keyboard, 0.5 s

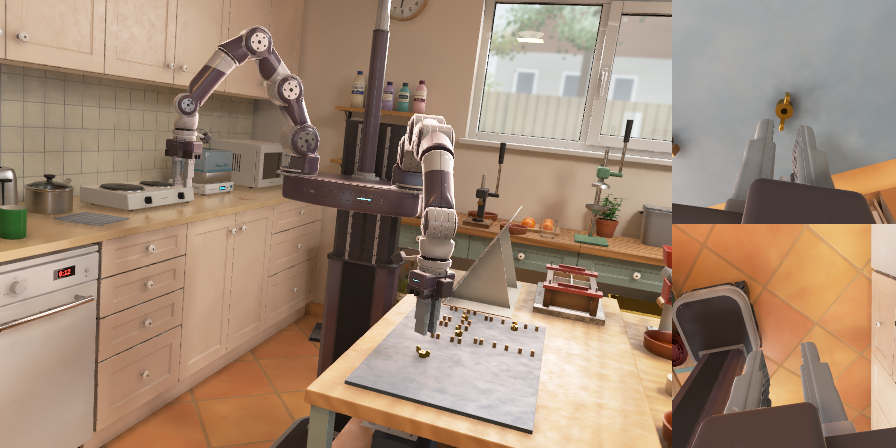R -428 225 1688, 0 100 0, -93 1 37, 27. L 232 412 1172, 0 100 0, -79 0 -62, 17. Base. Camera 486, 2 18 98, 100 -10 0

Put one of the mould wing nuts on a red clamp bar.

L> d1 f33 s2
